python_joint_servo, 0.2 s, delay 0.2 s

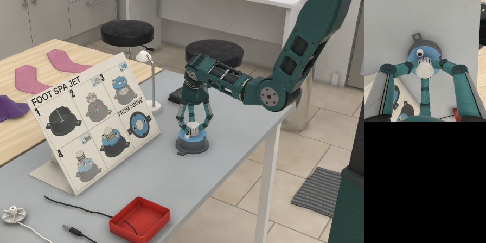R joints -4 13 82 -28 -66 -134, 508 -14 78, 0 0 -100, -80 60 0, 35, tips 0 -26 152, 21 12 152, -23 13 152. Torso joints 811. Base. Camera -461 1026 899, 61 -62 -50, -71 -71 2
arm.servo_j([-0.076, 0.225, 1.436, -0.482, -1.151, -2.338])
arm.gripper.move(0.035)
arm.move_thumb(0.000, -0.026, 0.152)
arm.move_index(0.021, 0.012, 0.152)
arm.move_middle(-0.023, 0.013, 0.152)
torso.move(0.811)
base.move(0.000, 0.000, 0.000)

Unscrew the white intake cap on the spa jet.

arm.servo_j([-0.033, 0.193, 1.482, -0.306, -1.036, -2.655])
arm.gripper.move(0.020)
arm.move_thumb(0.000, -0.002, 0.140)
arm.move_index(-0.009, -0.005, 0.133)
arm.move_middle(0.009, -0.003, 0.133)
